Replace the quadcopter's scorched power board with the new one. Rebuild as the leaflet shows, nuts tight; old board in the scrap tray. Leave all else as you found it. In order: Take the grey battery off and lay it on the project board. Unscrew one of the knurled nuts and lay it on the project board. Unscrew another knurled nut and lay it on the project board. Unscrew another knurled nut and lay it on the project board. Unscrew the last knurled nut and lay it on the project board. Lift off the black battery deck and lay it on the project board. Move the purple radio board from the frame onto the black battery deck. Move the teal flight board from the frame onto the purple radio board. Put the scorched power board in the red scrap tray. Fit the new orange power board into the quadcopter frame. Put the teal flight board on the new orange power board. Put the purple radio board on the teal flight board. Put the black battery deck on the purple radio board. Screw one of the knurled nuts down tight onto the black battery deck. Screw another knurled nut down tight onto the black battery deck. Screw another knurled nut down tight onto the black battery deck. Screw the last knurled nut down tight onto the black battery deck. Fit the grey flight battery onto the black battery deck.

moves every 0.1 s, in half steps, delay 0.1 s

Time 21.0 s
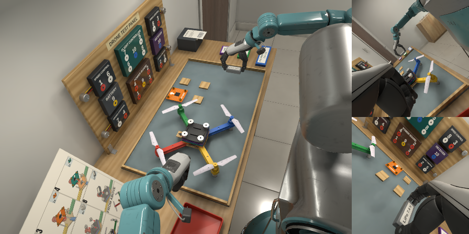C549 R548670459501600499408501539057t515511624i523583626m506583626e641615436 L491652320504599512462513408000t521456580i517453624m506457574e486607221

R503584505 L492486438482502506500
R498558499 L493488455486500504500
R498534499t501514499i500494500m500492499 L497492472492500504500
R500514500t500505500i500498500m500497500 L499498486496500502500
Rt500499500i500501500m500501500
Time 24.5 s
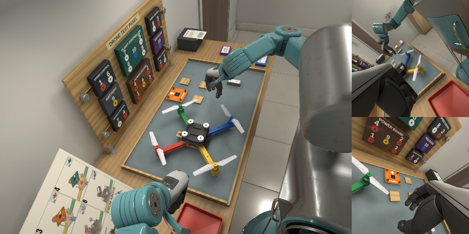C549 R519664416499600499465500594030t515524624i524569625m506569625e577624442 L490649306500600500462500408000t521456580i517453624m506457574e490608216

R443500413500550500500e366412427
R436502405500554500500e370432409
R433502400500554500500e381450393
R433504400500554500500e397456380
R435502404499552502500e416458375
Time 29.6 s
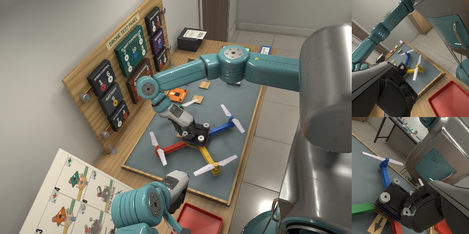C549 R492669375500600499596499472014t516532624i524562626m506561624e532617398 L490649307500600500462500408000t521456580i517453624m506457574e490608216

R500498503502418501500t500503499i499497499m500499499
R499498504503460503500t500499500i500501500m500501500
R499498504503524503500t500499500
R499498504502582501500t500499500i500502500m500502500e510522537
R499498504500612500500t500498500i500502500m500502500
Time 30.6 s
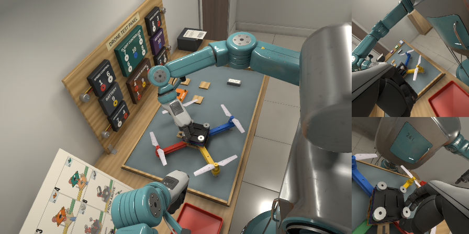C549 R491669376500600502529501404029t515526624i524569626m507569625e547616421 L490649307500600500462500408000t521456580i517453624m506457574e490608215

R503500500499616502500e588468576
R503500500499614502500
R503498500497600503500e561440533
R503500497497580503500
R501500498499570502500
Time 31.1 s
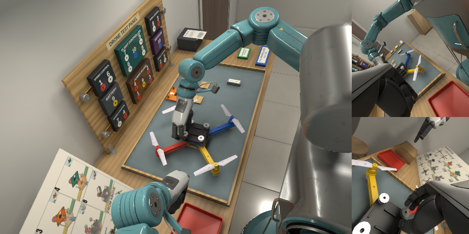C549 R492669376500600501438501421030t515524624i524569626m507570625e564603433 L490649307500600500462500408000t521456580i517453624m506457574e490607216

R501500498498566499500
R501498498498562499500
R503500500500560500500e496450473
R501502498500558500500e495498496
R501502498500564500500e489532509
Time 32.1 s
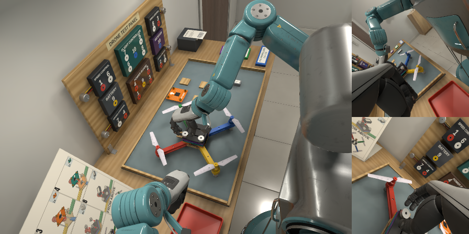C549 R492669375500600500418500558030t515524624i524569626m507570625e550596419 L490649307500600500462500408000t521456580i517453624m506457574e490607216

R500500500501620498500t500502500i500495499m500497500e433506415
R501504498501620498500t500504500i500494499m500496500
R500504497501618498500i500494500m500496500
R498506499501618498500t500504500i500496500m500496500e461518431
R498504499500606500500t500503500i500496500m500496500e470522446
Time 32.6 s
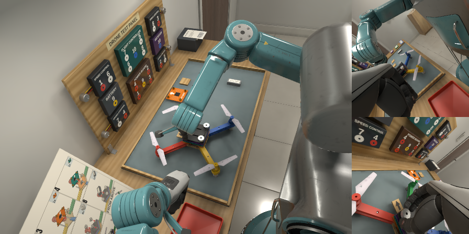C549 R492669375500600500504500600022t515528624i524563625m507566625e538600403 L490649306500600500462500408000t521456580i517453624m506457574e490607216

R500500497502564501500t500503500m500496500
Rt500503500m500499500
R500500500t500503500i499501500m500501500
Rt500502500i499499500m500498500
R500500500500488500500t500506498i499496499m500495498
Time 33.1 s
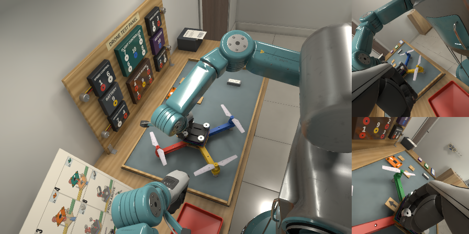C549 R492669375500600500542500591017t515531624i524562625m507564625e534603396 L490649307500600500462500408000t521456580i517453624m506457574e490607216

R500500500500446500500t501510497i499493498m499493497e514470514
R500500500500406500500
R502500501500388500500t500508498i499495499
R502500501500384500500t500509497
R502498501498384499500m500496499
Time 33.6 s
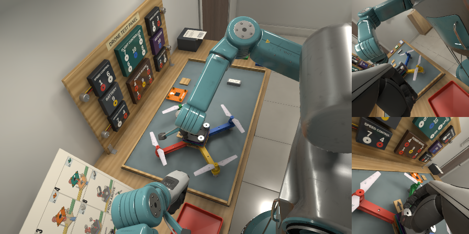C549 R492670375500600501464499593014t516532624i524560625m506561624e541596406 L490649306500600500462500408000t521456580i517453624m506457574e490607215

R502498501498384499500e561490580
R502500501500384500500i499495498
R502500504500386500500e575504581
R502500504498390499500
R500500503498398499500e562510554
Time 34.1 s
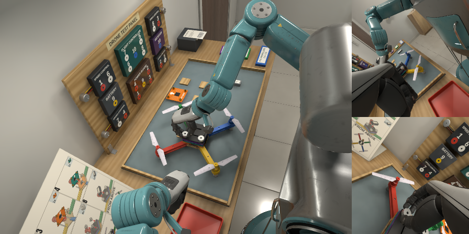C549 R492670375500600501403500523013t516533623i524560625m506562625e555596423 L490649307500600500462500408000t521456580i517453624m506457574e490607215

R500500503497412500500t498508498
R499500504497426500500
R499500504498434499500
R496498505500436500500
R495500503500434500500e502562520
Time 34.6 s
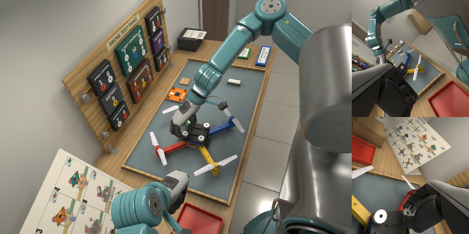C549 R492669375500600501413501450014t515533624i524560625m506562625e565598432 L490649306500600500462500408000t521456580i517453624m506457574e490607215

R496500505498432499500t499510497i499493498m501494498e495592519
R497500503498428499500e482602506
R497500503500414497500e462594484
R497500503500396497500
R499500502500386497500
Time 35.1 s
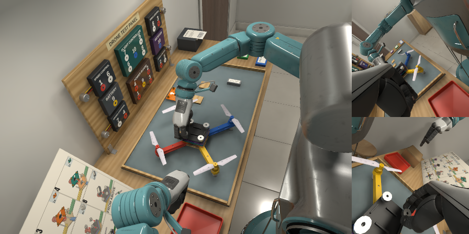C549 R492669376499600501479501402013t515532624i524559625m507562625e557622431 L490649307500600500462500408000t521456580i517453624m506457574e490607216

R497500500498382499500
R498500499500382497500e414492410
R498500499500384497500
R497500497501384498500e431482398
R498500496501382498500e441468399
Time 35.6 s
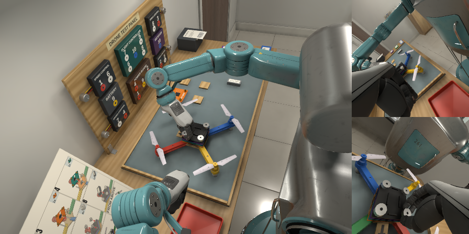C549 R492669376499600500577501436013t515532624i524559625m507561625e537622408 L490649307500600500462500408000t521456580i517453624m506457574e490607216

R498500496501382498500e458450407
R498498496501388498500t500508498i499496499m499496499e473446426
R498498496501422498500t500503499i500498499m500498499
Rt500499500i500501500m500501500e497482479
R501498498500530500500i500501500e502506510
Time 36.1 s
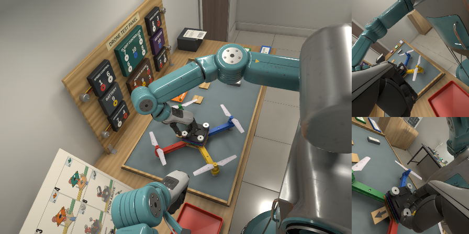C549 R491669376500600500600500509015t516531624i525560625m507562625e531612393 L490649307500600500462500408000t521456580i517453624m506457574e490607216

R501498498502584501500t499498500i500502500m500502500
R502498501500612500500t500498500i500502500m500503500e523530569
R500498503500618500500t500495500i500506500m500506500
R500498503500618500500t500493500i499507500
R502498501500618500500t500496500m500504500e566494599
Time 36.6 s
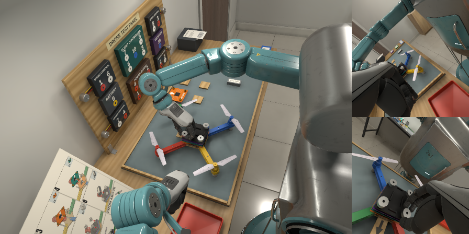C549 R491669376499600501565501424026t515526624i524566625m507567625e539617411 L490649307500600500462500408000t521456580i517453624m506457574e490607215

R502500501497618500500
R502500501497616500500e584480586
R502498501499614502500
R503498500499612502500e576452553
R501500498499598502500
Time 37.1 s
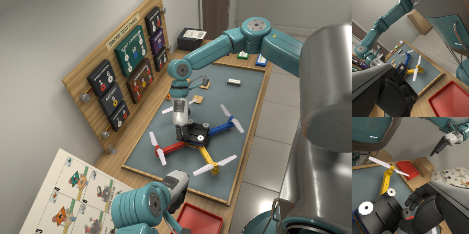C549 R492669376500600501474501403030t515524624i524569625m507569625e556613429 L490649307500600500462500408000t521456580i517453624m506457574e490607215

R501500498499580502500
R501500498499570502500
R503500500497566500500e511422478
R501500498498562499500e503420469
R501500498501558498500e497458479
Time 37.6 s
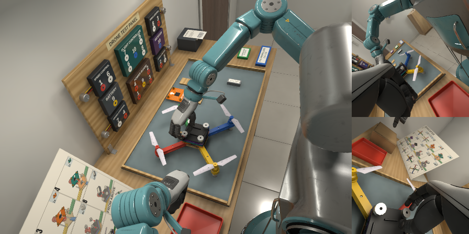C549 R492669376500600500417500444030t515524624i524569625m507569625e565595431 L490649307500600500462500408000t521456580i517453624m506457574e490607215

R501502498500558500500e496504499
R500500500499566502500e490538512
R497500500500588500500e470550501
R497496500500606500500
R497500497499614502500e429498438
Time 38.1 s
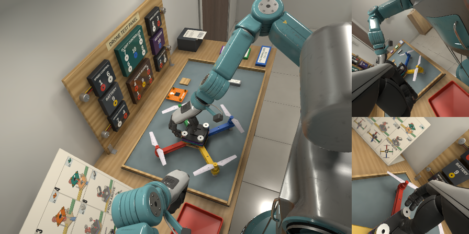C549 R492669376501600500402501518030t515524624i524569625m507569625e558597427 L490649307500600500462500408000t521456580i517453624m506457574e490607216

R497498497502618501500
R498498499502618501500e426494414
R500502500501618498500t500504500i500496500m500496500
R498504499501618498500t500505500i500495500m500495500
R500504497501618498500m500495500e449526426
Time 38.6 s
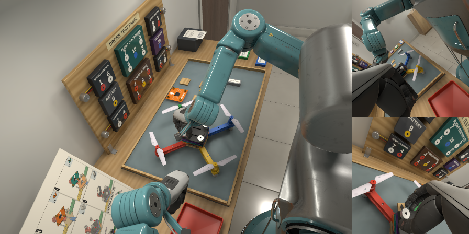C549 R492669376500600500460500592027t515526624i524567625m507568625e543597411 L490649307500600500462500408000t521456580i517453624m506457574e490608216

R501504498501618498500t500504500i500495500m500495500e460518430
R500504500502604501500t500503500i500495500m500495500
R498502499502562501500t500503500
R498500499500510500500t500499500i500499500m500499500
R501500498500448500500t501504499i500498499m500498499e514472514
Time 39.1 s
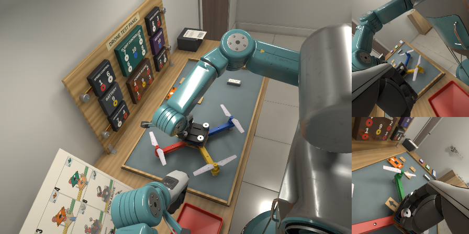C549 R492669375500600500540500592017t514530624i524562626m507562626e534603396 L490649307500600500462500408000t521456580i517453624m506457574e490607216

R500500500500404500500t502509497i499496498m499496497
R502500501500386500500t501511497i499494498m499495498
R502500501498382499500
R500498500498384499500i499493498m500495499
R500498500500384500500e561488577
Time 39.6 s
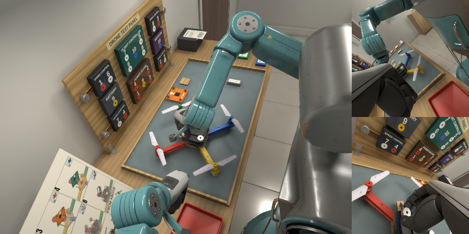C549 R492670375500600500443500582014t515532623i524562625m506560625e544596411 L490649307500600500462500408000t521456580i517453624m506457574e490607216

R503500500500384500500i499492498
R503500500498386499500t500510497i499493498e572506576
R502500501498392499500
R502500501498398499500
R502500501498412499500e541504532
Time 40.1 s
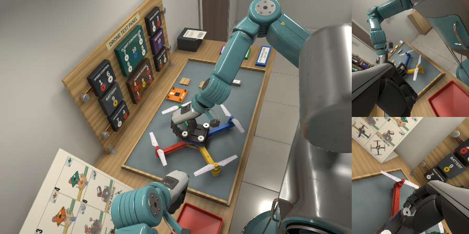C549 R492669375501600501400501493014t515532623i524562625m506560625e562597429 L490649307500600500462500408000t521456580i517453624m506457574e490607215

R500500503498428499500
R499500502498436499500
R497500503499436502500
R496500502499432502500e500570521
R497500503500430500500e490598518
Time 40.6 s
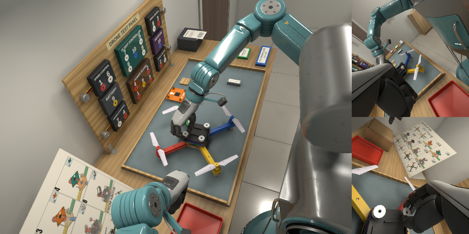C549 R492669375499600500425500434014t515532624i524562625m506559625e565604434 L490649306500600500462500408000t521456580i517453624m506457574e490607215

R499500502501426498500e479604503
R497500503501410498500e459592481
R499500502501392498500
R500500500500384497500
R500500500500382500500e416508422
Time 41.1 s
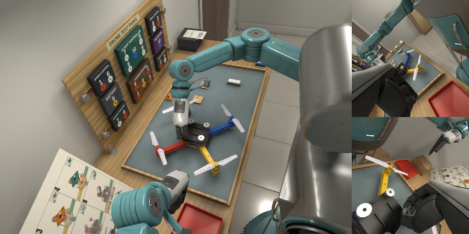C549 R492669376500600501492501400013t515532623i524562625m506559625e557622431 L490649307500600500462500408000t521456580i517453624m506457574e490607216

R500500500500382500500e418488411
R498500499500382500500
R498500499503384500500e436484399
R498500499502384501500e449466405
R498500499502382501500e462448414
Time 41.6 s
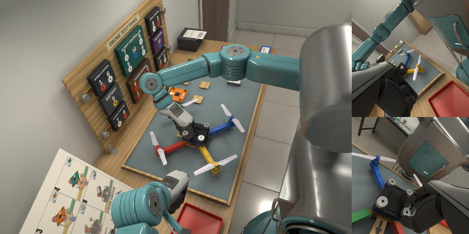C549 R492669375500600499590500456013t515532624i524562625m506559625e534619402 L490649307500600500462500408000t521456580i517453624m506457574e490607216

R497500500502390501500t499507498i499494498m500497498e477444431
R499498502503426500500t500502500i500498500m500499500
R499500502503464500500t500499500i500501500m500501500
R499500502502488501500t500499500m500501500
Rt500498500i500502500m500502500
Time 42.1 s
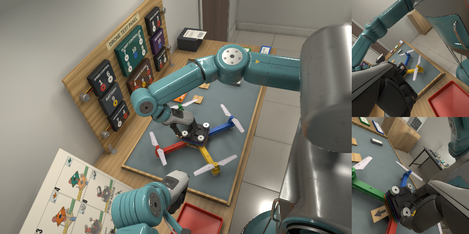C549 R492669375501600500599499512016t515531624i524563626m506561625e531612393 L490649307500600500462500408000t521456580i517453624m506457574e490607216

Rt500498500i500502500m500502500
Rt500494500i500506500m500507500
Rt500495500m500509499
Rm500507500
Rm500503500
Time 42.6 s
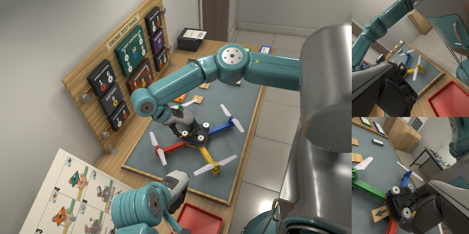C549 R491669375500600500599500512028t515526624i524569626m506568625e531612393 L490649307500600500462500408000t521456580i517453624m506457574e490607216

R500500500500532500500i499500500
R500498503500578500500
R500498503500606500500
R500498503500612500500
R502498501500614500500
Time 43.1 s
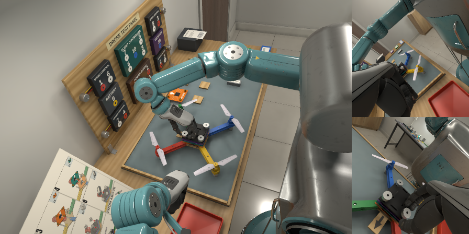C549 R491669376500600501584500446030t515525624i524569626m506570625e535615404 L490649307500600500462500408000t521456580i517453624m506457574e490607216

R502498501499614502500
R502500501499614502500e570490597
R503500500499612502500
R503500500499612502500e581472575
R503498500499612502500
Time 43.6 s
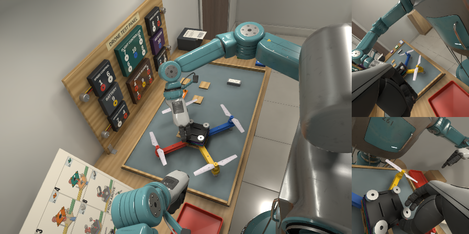C549 R492669376500600501494501400030t515525624i523569626m506570625e554612427 L490649307500600500462500408000t521456580i517453624m506457574e490607215

R501498498499604502500e563446537
R501500498499590502500
R501500498499580502500e527414489 Le500502500
R501498498499568502500
R503498497499554502500
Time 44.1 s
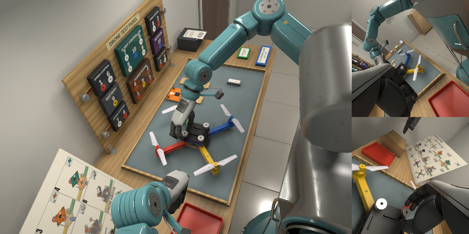C549 R492669376500600501427501432030t515525624i523569626m506570625e564597431 L490649307500600500462500408000t521456580i517453624m506457574e490608216

R501502498498546499500
R500500500498542499500e491430443
R501500498498544499500e494466469
R503500497500556500500e497518510
R498500499500574500500e489554532 Le503492503
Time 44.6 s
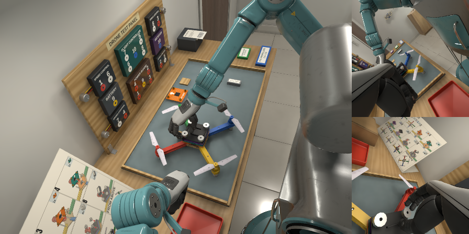C549 R493669375501600501403501474030t515525624i523569626m506570625e562581421 L490649306500600500462500408000t521456580i517453624m506457574e490608216

R496498502500588503500
R497498500500600503500
R497498497500610500500
R497500497500614500500
R498502499500614500500t500502500i500495499m500497500e434520432
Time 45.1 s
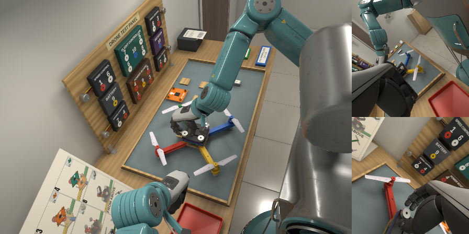C549 R492669375500600500416500554030t515525624i523569626m506570625e553586416 L490649306500600500462500408000t521456580i517453624m506457574e490607215

R501504498500614500500t500507500i500494499m500495500
R501504498501614498500t500506501i500494500
R500504500501612498500t500503500i500496500m500495500e453530435
R498504499501602498500t500503500i500496500m500495500
R500502500503566500500t500499500i500499500m500501500e476532472
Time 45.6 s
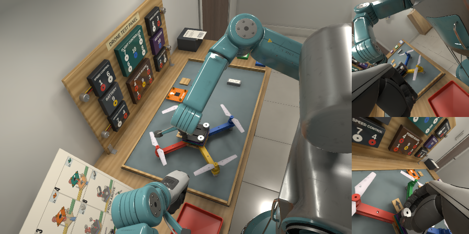C549 R492669375500600500505500600019t515530624i524563625m506564625e538593399 L490649306500600500462500408000t521456580i517453624m506457574e490607216

R500500500502516501500t500505499i500498499m500500499
R502500501500456500500t501509497i499497498m500497498
R502500501500410500500t501508498i499497499m500497499
R502500501500390500500t500505499
R502498501500386500500t500506499
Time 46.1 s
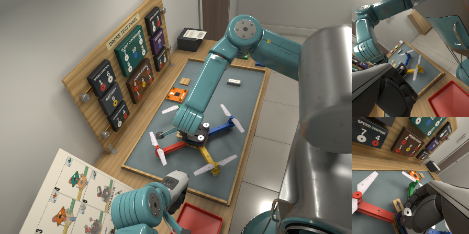C549 R492670375500600501481499598016t516532624i523562625m506562624e538595400 L490649306500600500462500408000t521456580i517453624m506457574e490607215

R502498501498386499500t500508498i500496499
R502500501498386499500t500509497m500498499e566496586
R502500501500386500500t500510497i500495499m500497499
R502500501500388500500e571510575
R500500503500396500500t499510497i499494498m500496498
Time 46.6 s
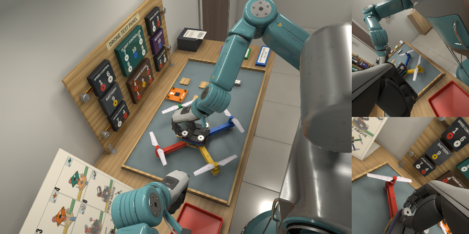C549 R492670375501600501406500533015t516533624i524562625m506563624e553593420 L490649307500600500462500408000t521456580i517453624m506457574e491607215

R500500503499406502500i499493498m500495498e552504541
R500500503497416500500
R500500503498426499500
R499498502499432502500
R497498500499434502500e505560525
